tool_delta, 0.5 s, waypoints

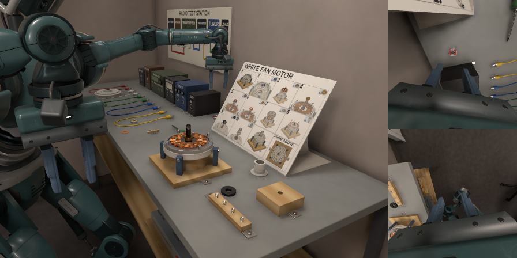R -186 235 395, 1 100 0, -83 1 -55, 40. L 104 281 1243, -2 100 8, -100 -1 -3, 47. Base. Camera 436, 0 36 93, 100 0 0

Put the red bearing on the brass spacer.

R500500500 L503500567498510450500 B500500500
